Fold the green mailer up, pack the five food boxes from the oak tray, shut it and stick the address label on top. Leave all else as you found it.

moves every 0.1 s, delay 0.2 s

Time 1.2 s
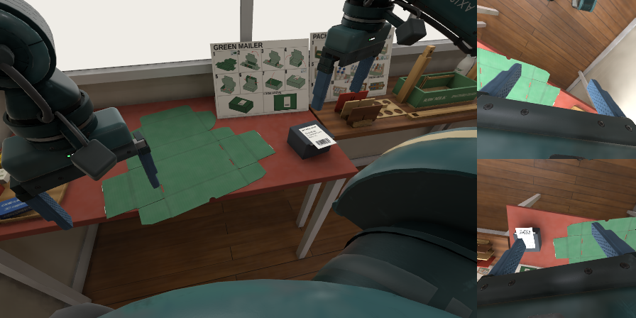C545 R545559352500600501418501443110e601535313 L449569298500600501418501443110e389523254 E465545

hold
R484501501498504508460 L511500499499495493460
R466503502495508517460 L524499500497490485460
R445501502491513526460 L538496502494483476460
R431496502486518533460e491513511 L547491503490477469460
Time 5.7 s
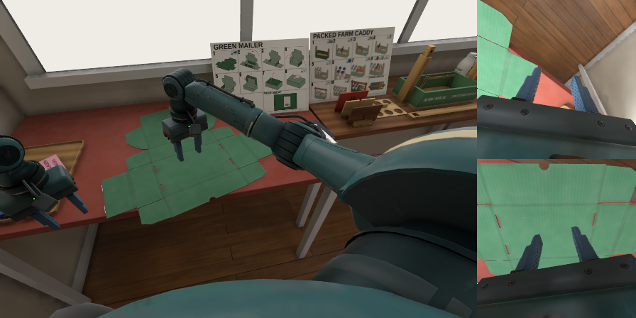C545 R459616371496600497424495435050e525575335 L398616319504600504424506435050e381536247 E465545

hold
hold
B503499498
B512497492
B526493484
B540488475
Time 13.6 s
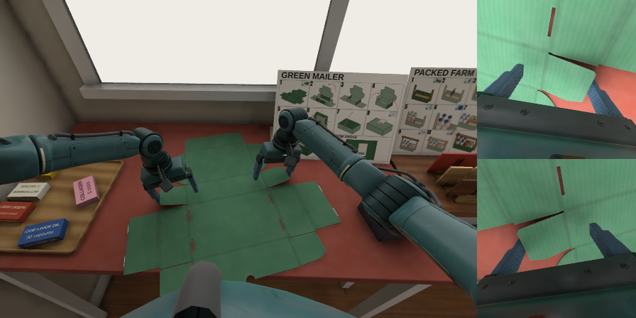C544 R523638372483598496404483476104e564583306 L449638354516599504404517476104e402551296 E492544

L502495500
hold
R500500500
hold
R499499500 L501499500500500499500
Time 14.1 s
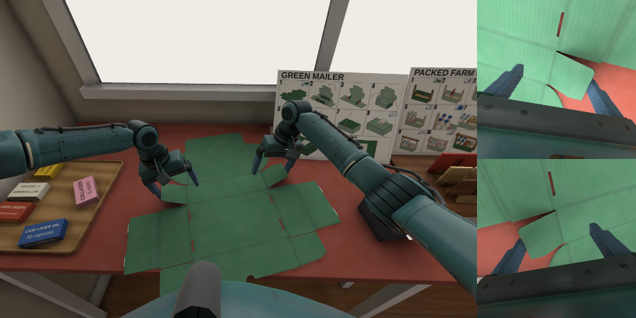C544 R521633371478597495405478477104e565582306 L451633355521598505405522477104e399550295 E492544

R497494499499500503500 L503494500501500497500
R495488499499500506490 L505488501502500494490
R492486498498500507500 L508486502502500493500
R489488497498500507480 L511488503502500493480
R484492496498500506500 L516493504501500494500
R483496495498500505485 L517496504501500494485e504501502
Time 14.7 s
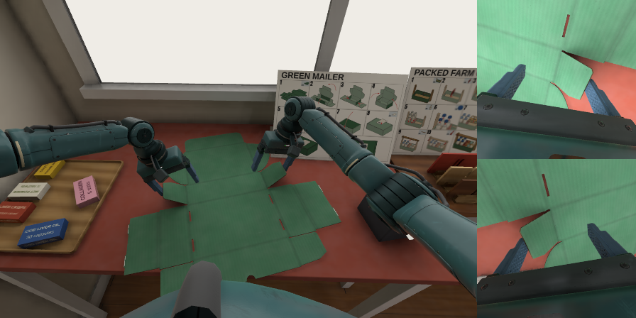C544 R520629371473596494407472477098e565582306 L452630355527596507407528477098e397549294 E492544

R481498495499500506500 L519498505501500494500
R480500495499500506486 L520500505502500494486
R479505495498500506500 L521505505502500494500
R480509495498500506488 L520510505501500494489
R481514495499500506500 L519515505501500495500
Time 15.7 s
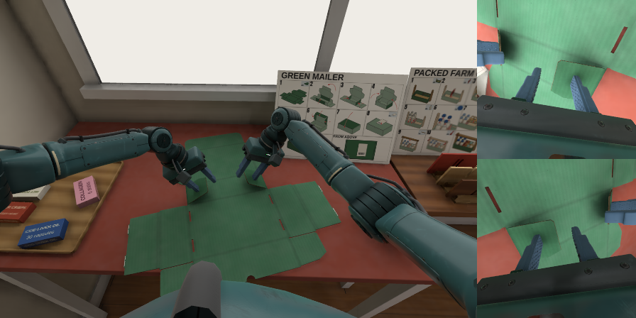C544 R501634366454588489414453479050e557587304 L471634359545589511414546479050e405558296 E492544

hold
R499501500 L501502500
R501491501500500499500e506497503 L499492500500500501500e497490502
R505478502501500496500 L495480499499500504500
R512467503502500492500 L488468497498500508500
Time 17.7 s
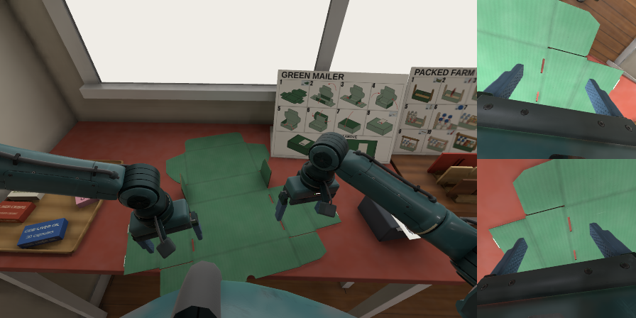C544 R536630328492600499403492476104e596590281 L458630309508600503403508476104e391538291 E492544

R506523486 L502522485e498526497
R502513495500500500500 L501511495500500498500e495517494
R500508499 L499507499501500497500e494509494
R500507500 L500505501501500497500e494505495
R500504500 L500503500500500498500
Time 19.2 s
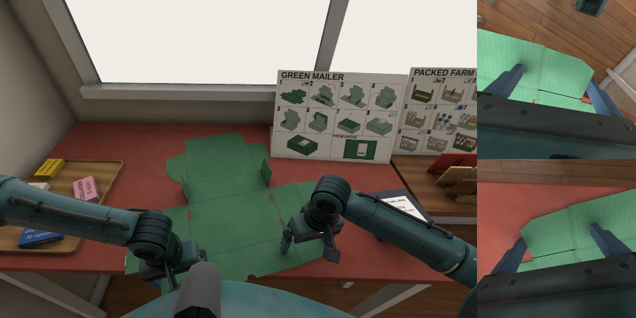C544 R538643315497600499403497477106e600592271 L463643297509600502403509476105e393551291 E492544

R493495498 L505495501501501498500
R493493499500500502500 L505494502500501501500
R493492499500500500500 L506494502499500505500
R493492498501499497500 L507492502498500507500
R492490498501499494500 L508490502498501507500
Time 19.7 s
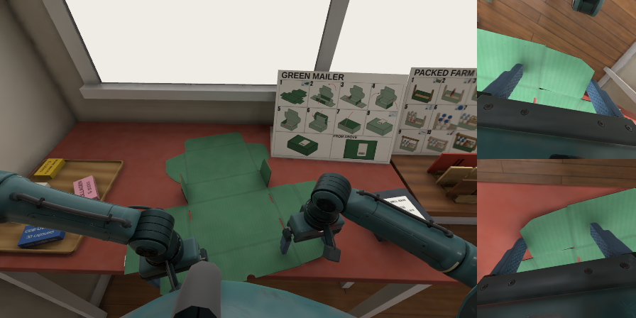C544 R538641315498600500403498477106e600592272 L463642297505600501403505476105e394550292 E492544

R490488497502500492500 L509488503498501508500
R488487497502500492500e484502518 L511487503498501509500e528490515
R486488497502499492500e484498522 L513487504498500509500
R487489497502499494500e488494522 L512488504499500506500
R496490499499499503500e507487510 L503488502501500497500
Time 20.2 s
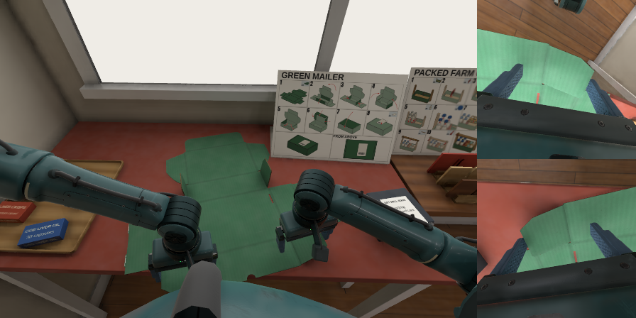C544 R535635315514599503404514477106e595593278 L465636298486599496404486477105e405546299 E492544

R507492502496499513500e527482494 L492490499503501487500
R514502504495500518500e536482480 L485500496505500482500
R513513503496500519500 L486513495505500482500
R509522502497501516500 L492523497503500485500
R504524501497501511500 L497525499502500488500
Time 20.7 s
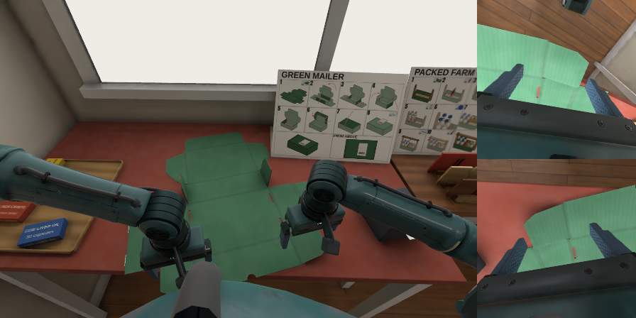C544 R537633315500600500403500476104e600587280 L463632298500600500403500476104e399543296 E492544

R498516500498500507500 L502516500502500493500
R493504499499500504500 L506504501502500496500
R494494499500500503500 L507494502501500497500
R495488499500500503500 L505488502501500497500
R495483499499500504500 L505482502501500496500
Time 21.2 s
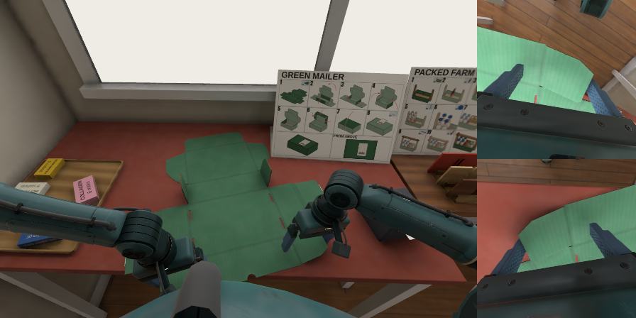C544 R537640315485599496404484477104e606585273 L463640297515599504404516477104e389550288 E492544

R494481498498500505500 L506481501501500495500e494490496
R496486499499500504500 L504487501501500496500e496492497
hold
hold
hold
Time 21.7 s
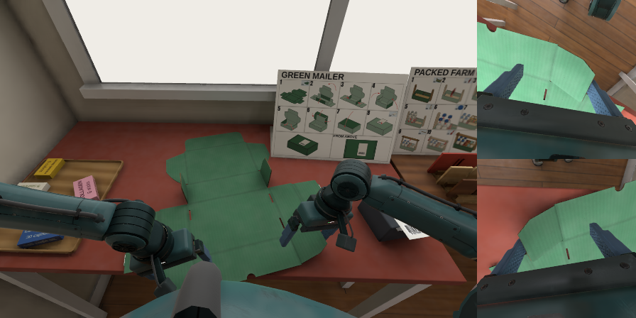C544 R535633315478597495405477477104e607583273 L465632298522597506405522477104e386546287 E492544

hold
R497494499499500503500 L503494500500500497500
R494488498498500506490 L506488501501500494490
R491486498498500507500 L509486502502500493500
R489488497498500507478 L511488503502500493479
R486491497499500506500 L515491504501500494500
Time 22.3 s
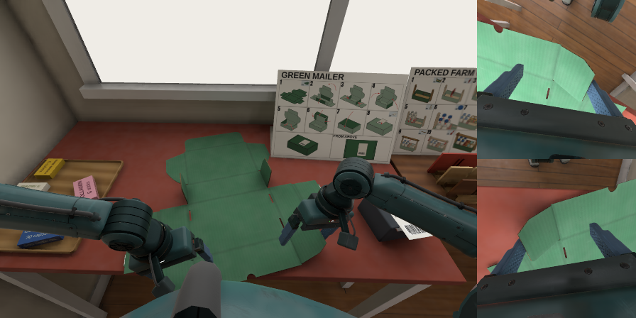C544 R534630314474596494406473478105e608583273 L466630298526596506406526477102e385545285 E492544

R483495496499500505483 L517495505501500495485
R480498495499500505500 L519498505501500494500
R479500495498500506486 L521500505502500494487
R480505494498500506500 L520505504502500494500e510509507
R481510495498500506489 L520510505502500494488
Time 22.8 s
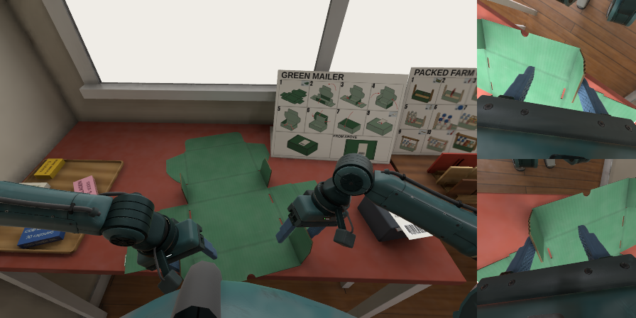C544 R526626313464593492410463478070e606584273 L474626300536593508410537478070e385546286 E492544

R481514495499500506500 L519515505501500494500
R482516496499500505500 L518517504501500495500
R485518496 L514518503
R490518497 L510518503
R493514498 L506514502
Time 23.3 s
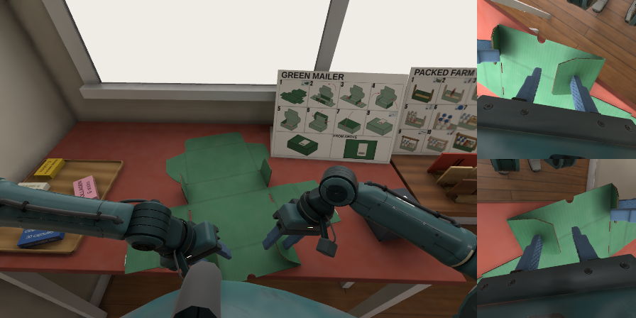C544 R516631310455589489414454479050e601590273 L484632303545589511414546479050e391553289 E492544

R496510499 L504509501
L502504500
R500500500 L501501500
R502490501500500499500 L499491500499500501500
R506478501501500496500 L495479499499500503500e498482503
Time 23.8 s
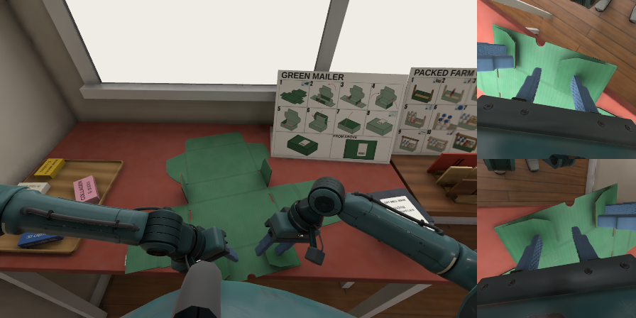C544 R513637310455589489414454479050e599593272 L487637304545589511414546479050e394558290 E492544

R512468503502500492500 L489467498498500508500e499469506
R516464504503500488500 L483464496497500512500e499463506
R521465506504500486500 L479465495496500515500e502461506
R522470506504498485540 L478469495497502515540
R517482504504487489540 L486480503499511513540
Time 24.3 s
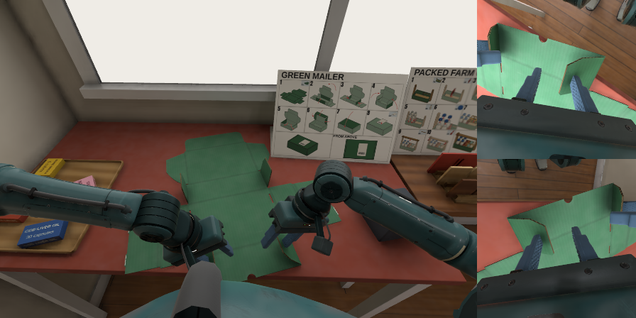C544 R517626310465593491409463478050e600589277 L483626302535593509410536478050e394547292 E492544

R510494502504476494540 L496492511500521510540
R507501502504470497540 L502499516500526508538
R507502501504469498500 L502500516501527507500
R506502501504469498500 L502500516501527507500
R506502502505469498500 L502500516502527507500
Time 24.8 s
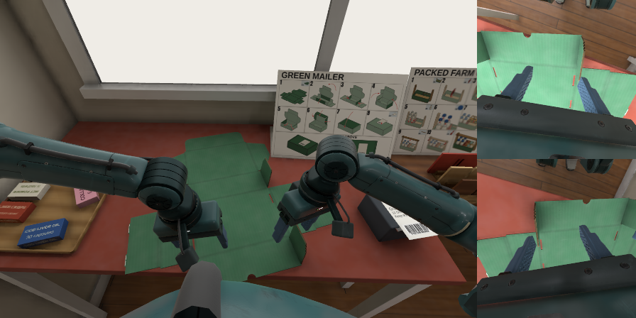C544 R525618312482598493415481451078e600583284 L478617305516599502401516501080e399536295 E492544

R507502502505469498500 L502501516502527507500e521494509
R507501502504469498500 L501503516502527507500
R506501502504469497500 L501506517501527506500
R506501502505469497500 L502510518501527504500
R506502502505469498500 L503516519501527502500
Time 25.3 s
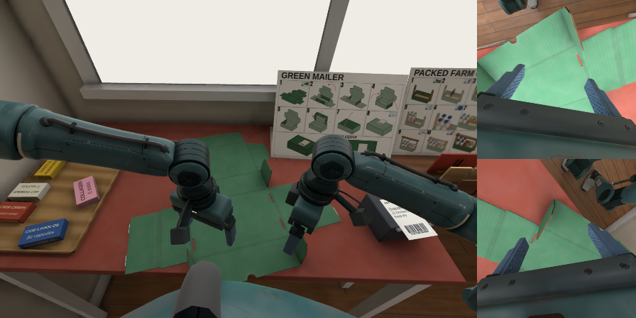C544 R528619313491599493454489412100e600580287 L479618313504600500412503548100e408534300 E492544

R506502502504470498500 L503521519500527501500
R506501503504470498500 L503525519500527500500
R506501503504471498500 L502526520500528499500e511516503
R504501502503481499500 L502526519500528499500e512516503
L502524518500526500500e512515502
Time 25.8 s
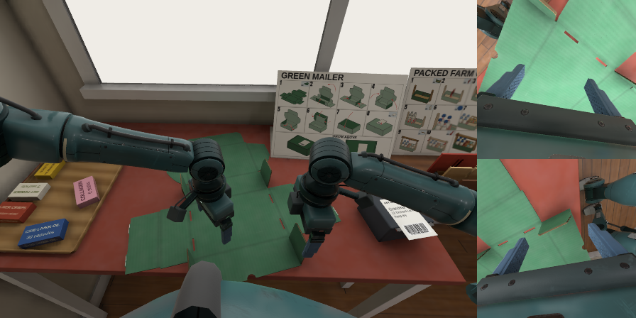C544 R531620314498600497502497400100e601577288 L480625322499600500440500580100e415541302 E492544

L502515511501517500500
hold
L500501500
hold
R500502500 L499501501
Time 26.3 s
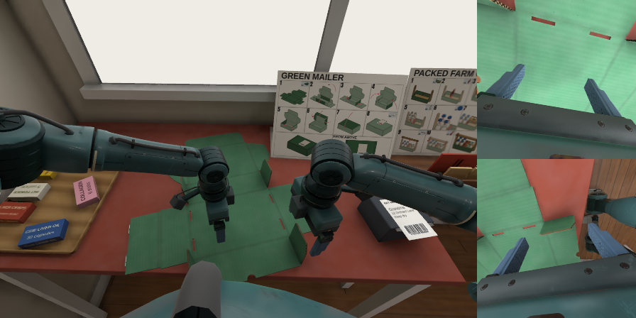C544 R532620315500600500524500403100e602576288 L481636330500600500477500597100e420547303 E492544

R499516501 L500512501
R499531503 L500522501
R499537503 L501522500
R500531502 L500514500
R500518501 L501511499
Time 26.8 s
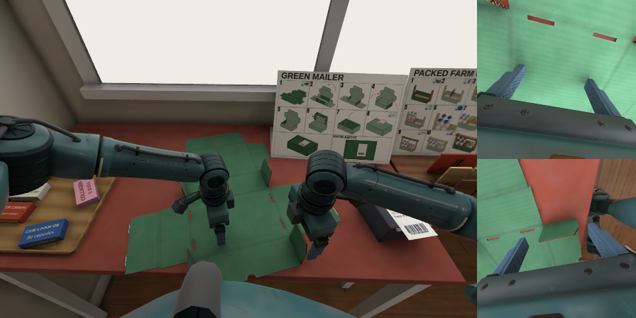C544 R532626315500600500523500403100e602578287 L481641330500600500476500597100e421550303 E492544

R500507502 L500514499
R499500506 L500515499
R498498509
R497494512
R497490512
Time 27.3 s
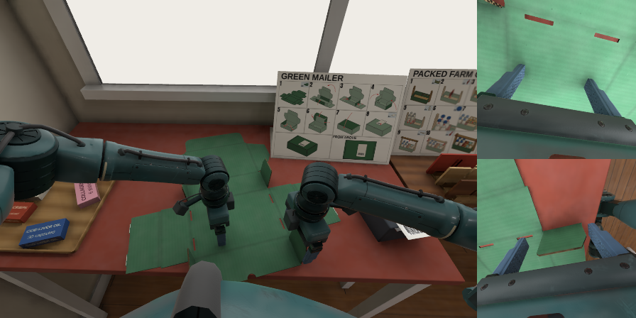C544 R532635317500600500523500403100e601581287 L481643331500600500476500597100e421552304 E492544

R497487514
R497486517500500500500
R496487520
R495488522
R495490523
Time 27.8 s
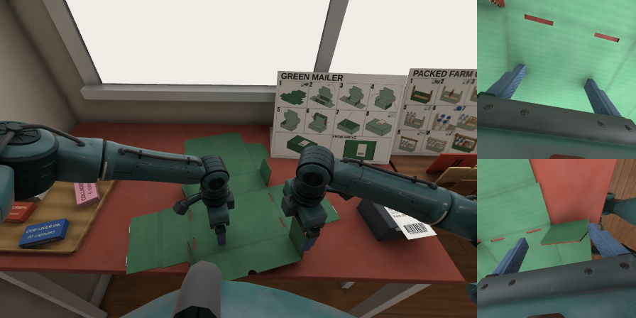C544 R531629322500600499524499403101e598580290 L481643332500600500476500597100e421552304 E492544

R495492524
R494496525
R494499525
R494501525
R494504525
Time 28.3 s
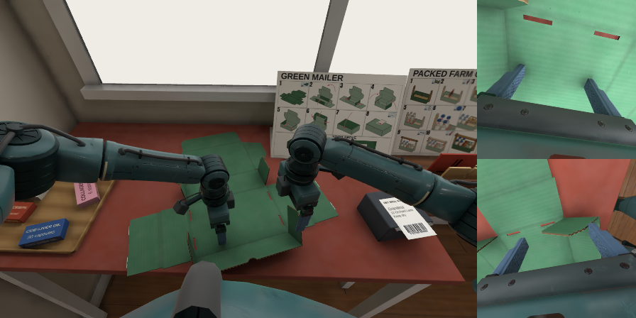C544 R528624331500600498524498403101e593578296 L481643332501600501475500597099e421552304 E492544

R495508524
R495512522502500501472
R497513515
R499512508 L499511496
R500510503 L499494496
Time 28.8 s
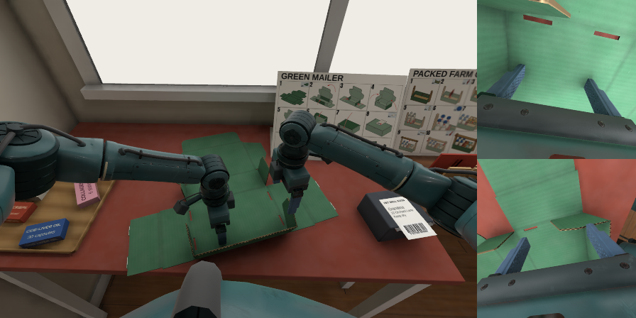C544 R526624343500600498524498403090e587577301 L481643332501600501475500597099e422552304 E492544

R501509502502500500500 L499473496e495479502
L500453500
R501507498 L500448499
L503456491
L505469482
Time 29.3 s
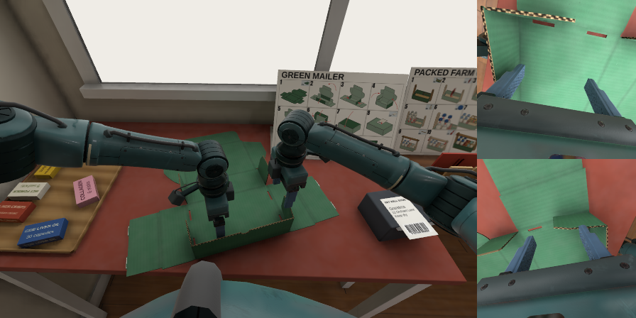C544 R525624344500600499524499403072e586577301 L481632330500600500476500597100e419544304 E492544

L506496479
L505523482e506509502
Re503502497 L503542489e510520503
L501546498e510526502
L498541505e509525501
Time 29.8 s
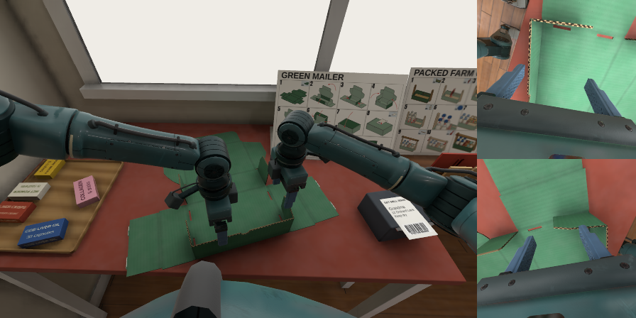C544 R525624344500600499524499403072e586577301 L483624322500600500476500597100e417539303 E492544

L498531508
L499521506
L500516502
L500512501
L500515500
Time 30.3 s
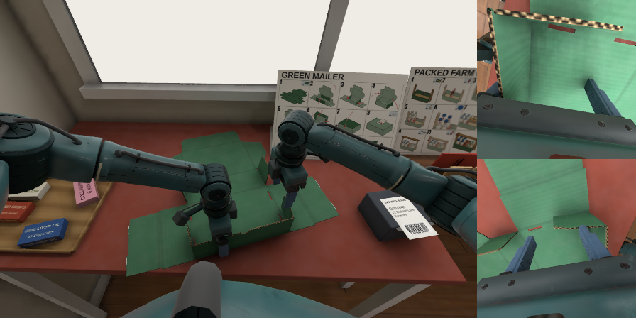C544 R525624344500600499524499403072e586577301 L483642324500600500476500597100e421549304 E492544

L500516500
hold
hold
R498493512500498500528
R494480526500496500500
R489481542
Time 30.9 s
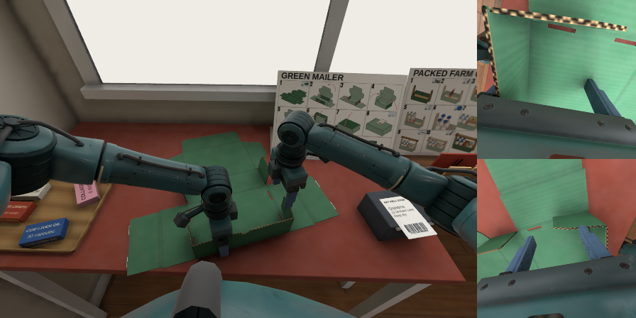C544 R525624344500600500524500403072e586577302 L483643325499600503476497597099e422550304 E492544

R486494550
R485503554
R485506552
R489516538
R494528522
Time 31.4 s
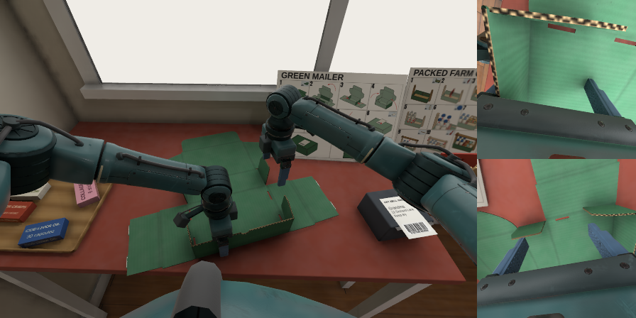C544 R520618364500600499528499404100e572571311 L483643324499600503476497597099e421550304 E492544

R499538509
R501538502
R502524496
R503508493
R503496492
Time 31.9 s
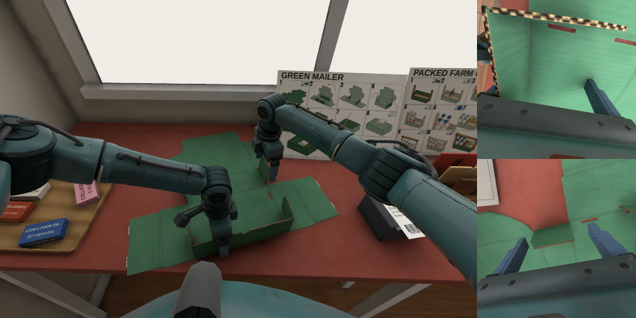C544 R517631374500600499528499404100e560573313 L483643324499600503476497597099e421550304 E492544

R503493490
R505490488499500500500
R506489485
R506490483
R506492482
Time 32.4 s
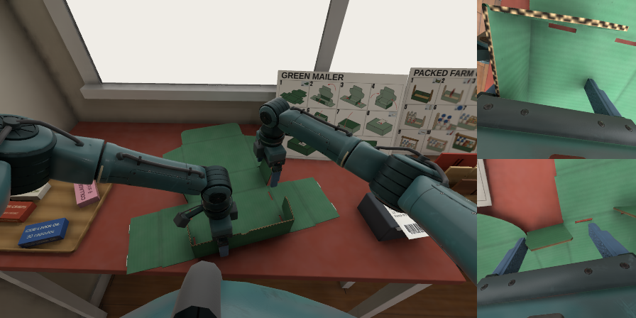C544 R518630370500600501528501404101e566574311 L483643324499600503477497597100e422550304 E492544

R507495480e517499495
R507497478
R507500477
R508503477
R508505477
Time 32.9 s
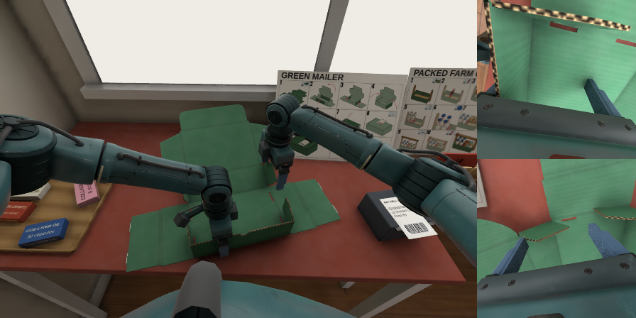C544 R521623361499600503528503404101e576574309 L483643325500600503477497597100e422550304 E492544

R508508477
R508512477
R507515479495500499472
R505517485
R503518493
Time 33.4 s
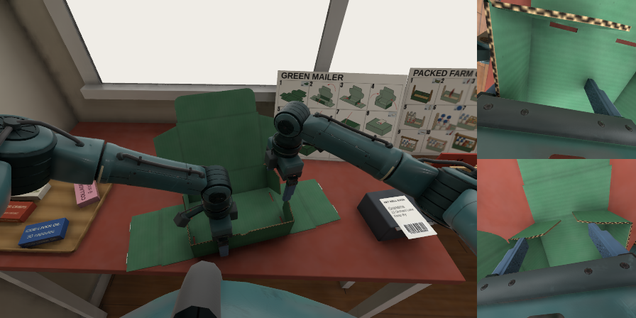C544 R524622351499600504528505404100e584576304 L483643325500600503477497597100e422550304 E492544

R502519497
R502519499
hold
hold
L501493498
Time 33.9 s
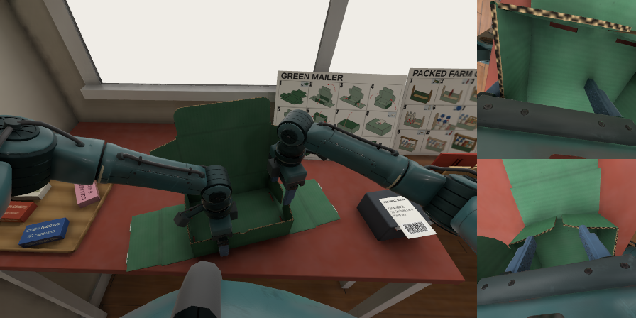C544 R525624348499600503528503404071e586577303 L483643325500600503477497597100e422550305 E492544

L502471497
L502452500e490470500
Re497502499 L499447501499498500480e490465499
L495452502499495500500e488470497
L489461501499491500500e483476494
